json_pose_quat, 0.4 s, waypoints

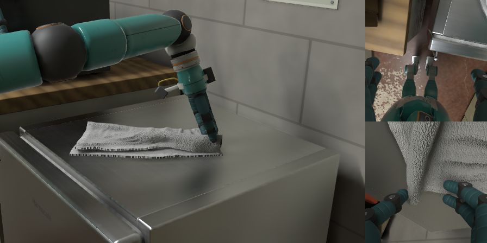R 703 -453 895, 14 -36 -92, 70 70 -16, 49, tips 0 -33 145, 12 32 146, -12 32 146. L 438 -27 1057, 0 0 -100, 0 -100 0, 126, tips 0 75 145, 12 -74 147, -12 -74 147. Camera -43 -1039 1256, 70 63 -34, 68 -74 3
{"right": {"position": [0.703, -0.453, 0.895], "rotation": [0.136, 0.361, 0.911, -0.144], "gripper": 0.049, "thumb": [0.000, -0.033, 0.145], "index": [0.012, 0.032, 0.146], "middle": [-0.012, 0.032, 0.146]}, "left": {"position": [0.438, -0.027, 1.057], "rotation": [0.000, 1.000, 0.000, 0.000], "gripper": 0.126, "thumb": [0.000, 0.075, 0.145], "index": [0.012, -0.074, 0.147], "middle": [-0.012, -0.074, 0.147]}}

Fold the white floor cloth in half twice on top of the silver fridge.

{"right": {"position": [0.711, -0.446, 0.885], "rotation": [0.137, 0.348, 0.927, -0.034], "gripper": 0.050, "thumb": [0.000, -0.034, 0.145], "index": [0.012, 0.033, 0.146], "middle": [-0.012, 0.033, 0.146]}}
